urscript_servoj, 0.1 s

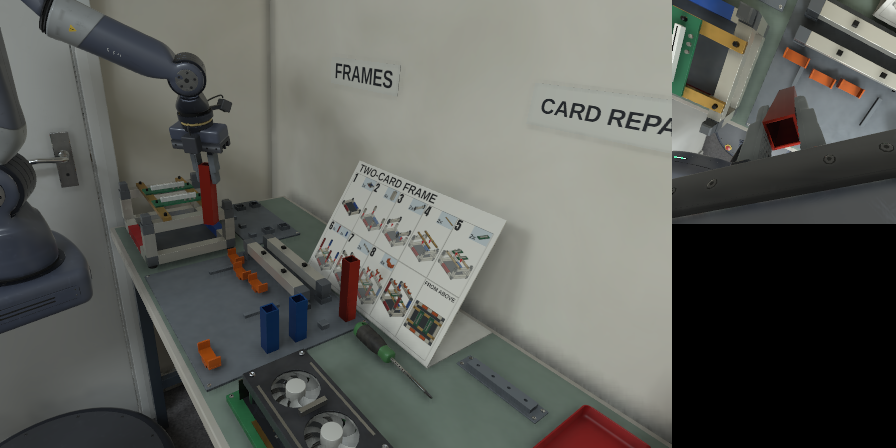R joints 27 14 100 11 59 -62, 417 -137 240, 18 10 -98, 50 -87 1, 25. Torso joints 516. Base. Camera -63 -953 547, 68 61 -41, 68 -73 5
servoj([0.4653, 0.2466, 1.7525, 0.2000, 1.0274, -1.0802])
rq_move(197)
set_torso([0.516])
set_base([0.000, 0.000, 0.0000])

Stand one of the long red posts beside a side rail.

servoj([0.3477, 0.1833, 1.7902, 0.2017, 1.0590, -1.0708])
rq_move(255)
